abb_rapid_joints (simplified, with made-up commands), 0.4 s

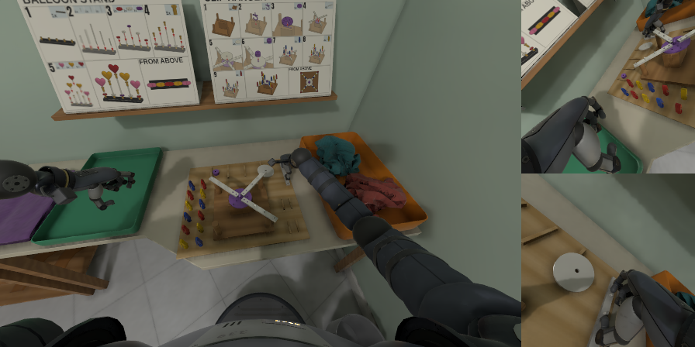R joints 43 13 -41 66 20 -60 24, 678 -113 12, 1 0 -100, 99 15 1, 30, tips 16 16 107, 16 78 108, 6 44 75, -10 40 66, -22 39 59. L joints 110 101 -115 118 86 -49 -4, 425 422 190, 1 0 -100, -93 37 -1, 30, tips 16 -16 107, 16 -78 107, 7 -43 74, -10 -40 66, -21 -39 60. Torso joints 706. Base. Head 0 49. Camera 128 0 635, 66 0 -75, 0 -100 0
T_ROB_R: MoveAbsJ [42.7,13.2,-41.1,66.2,20.5,-59.8,24.2], v10, fine, tool0;
T_ROB_R: g_MoveTo 29.7;
T_ROB_R: Set_thumb [15.8,15.9,106.9];
T_ROB_R: Set_index [16.2,77.5,107.8];
T_ROB_R: Set_middle [6.1,43.7,74.6];
T_ROB_R: Set_ring [-10.4,40.5,66.1];
T_ROB_R: Set_little [-21.5,38.7,59.2];
T_ROB_L: MoveAbsJ [109.6,100.7,-114.9,118.2,86.5,-49.4,-4.1], v10, fine, tool0;
T_ROB_L: g_MoveTo 29.9;
T_ROB_L: Set_thumb [15.5,-15.7,107.0];
T_ROB_L: Set_index [16.4,-78.1,107.4];
T_ROB_L: Set_middle [6.6,-43.1,74.1];
T_ROB_L: Set_ring [-9.6,-39.9,65.8];
T_ROB_L: Set_little [-20.9,-38.7,60.0];
Set_torso [706.5];
Set_base [0.0,0.0,0.0];
Set_head [0.0,48.9];

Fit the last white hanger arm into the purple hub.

T_ROB_R: MoveAbsJ [42.7,13.2,-41.1,66.2,20.4,-59.8,24.2], v10, fine, tool0;
T_ROB_R: g_MoveTo 23.9;
T_ROB_R: Set_thumb [16.6,19.8,106.4];
T_ROB_R: Set_index [17.2,72.7,107.8];
T_ROB_R: Set_middle [6.1,43.7,73.7];
T_ROB_R: Set_ring [-10.5,40.6,66.3];
T_ROB_R: Set_little [-21.2,38.7,58.9];
T_ROB_L: g_MoveTo 30.2;
T_ROB_L: Set_thumb [15.4,-15.7,107.0];
T_ROB_L: Set_index [16.4,-77.6,107.4];
T_ROB_L: Set_middle [6.6,-43.9,73.3];
T_ROB_L: Set_ring [-9.7,-40.0,65.8];
T_ROB_L: Set_little [-20.7,-38.6,60.1];
Set_base [-0.1,0.0,0.0];
